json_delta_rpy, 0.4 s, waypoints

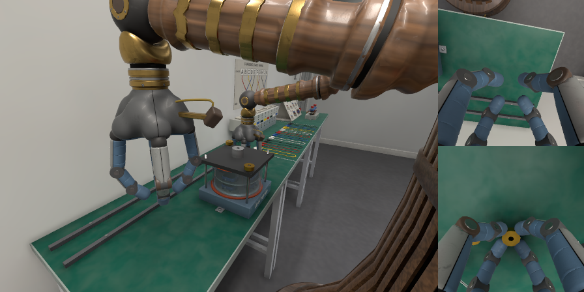R 524 -251 819, 0 0 -100, 97 26 0, 24, tips 0 -22 178, 22 0 178, -1 22 178, -21 -1 178. L 422 333 1003, 0 0 -100, -82 58 0, 38, tips 0 29 179, 29 -1 179, 0 -29 179, -29 0 179. Camera 155 545 1205, 51 -79 -34, -84 -55 1

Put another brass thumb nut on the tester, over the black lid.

{"right": {"position": {"x": 0.1, "y": 0.5, "z": 16.2}, "grip": 0.05, "thumb": {"thumb_x": 0.0, "thumb_y": 8.3, "thumb_z": -4.6}, "index": {"index_x": -13.8, "index_y": -0.1, "index_z": -7.7}, "middle": {"middle_x": 1.2, "middle_y": -12.4, "middle_z": -6.3}, "ring": {"ring_x": 13.8, "ring_y": 0.7, "ring_z": -7.7}}, "left": {"position": {"x": -0.3, "y": 0.0, "z": 0.2}, "rotation": {"roll": -0.1, "pitch": -0.1, "yaw": -0.1}, "thumb": {"thumb_x": 0.0, "thumb_y": 0.4, "thumb_z": 0.8}, "index": {"index_x": -0.1, "index_y": 0.1, "index_z": 0.0}, "middle": {"middle_x": -0.5, "middle_y": 0.2, "middle_z": 0.1}, "ring": {"ring_x": -0.1, "ring_y": 0.3, "ring_z": 0.1}}}
